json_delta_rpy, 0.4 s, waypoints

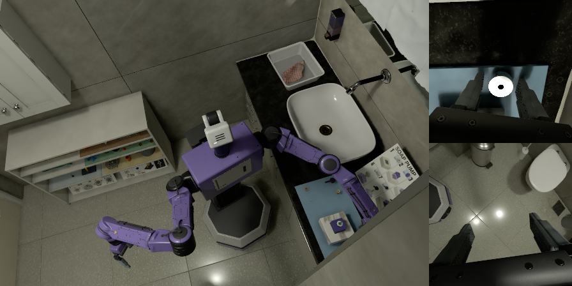R 193 -570 321, 43 1 -90, 65 -70 30, 94. L 617 450 26, 0 0 -100, 89 -45 0, 55. Base. Camera 664 -180 1705, -48 12 -87, 48 86 -14

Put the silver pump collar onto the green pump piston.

{"right": {"position": {"x": 0.0, "y": -0.1, "z": -0.1}}, "left": {"position": {"x": 0.1, "y": 0.0, "z": -2.1}, "rotation": {"roll": 0.1, "pitch": -0.1, "yaw": 0.0}}}
